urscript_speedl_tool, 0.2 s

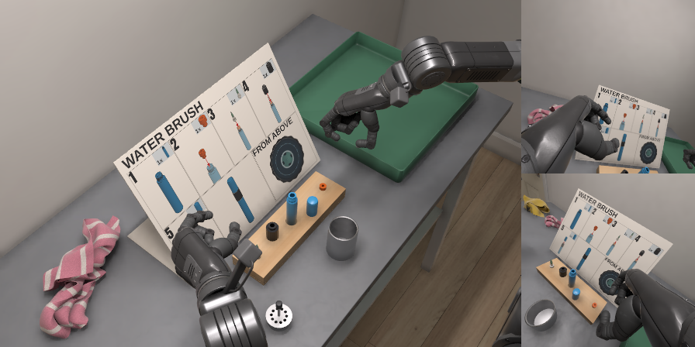R 151 836 777, -10 96 -24, -91 1 40, 18, tips 17 23 107, 17 69 108, 6 43 75, -10 40 66, -22 39 59. L -80 738 524, 30 45 84, 91 13 -40, 17, tips 15 -24 125, 16 -69 126, 6 -43 74, -10 -40 67, -21 -40 60. Camera 1008, -2 76 65, 100 2 0

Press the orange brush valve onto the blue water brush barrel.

speedl(in_tool([-0.011, 0.062, 0.073, 0.00, 0.00, 0.00]), a=5) # right
rq_move(206) # right
set_thumb([0.000, 0.000, 0.000]) # right
set_index([0.000, 0.000, 0.000]) # right
set_middle([0.000, 0.000, 0.000]) # right
set_ring([0.000, 0.000, 0.000]) # right
set_little([0.000, 0.000, 0.000]) # right
speedl(in_tool([-0.054, 0.114, 0.194, -0.09, -0.19, -0.15]), a=5) # left
rq_move(255) # left
set_thumb([0.003, -0.033, -0.010]) # left
set_index([0.005, 0.037, -0.010]) # left
set_middle([0.001, -0.001, -0.009]) # left
set_ring([0.000, -0.001, -0.010]) # left
set_little([-0.001, -0.002, -0.008]) # left
